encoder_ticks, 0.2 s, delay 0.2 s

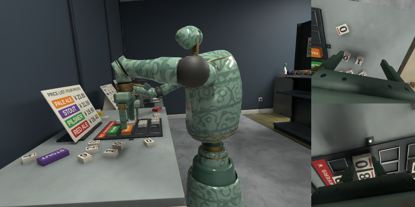R joints 70 21 -60 92 112 -136 14, 513 -102 885, 0 -1 -100, -99 -11 0, 49. L joints 116 80 -99 119 135 -116 78, 402 387 1002, 0 -1 -100, 0 100 -1, 110. Torso joints 284. Base. Camera 206 1041 1188, 12 -98 -18, -99 -11 -7
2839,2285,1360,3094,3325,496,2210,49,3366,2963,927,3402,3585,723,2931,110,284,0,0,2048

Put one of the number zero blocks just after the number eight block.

2838,2286,1361,3093,3328,498,2208,62,3367,2963,927,3403,3585,722,2931,110,284,0,0,2048
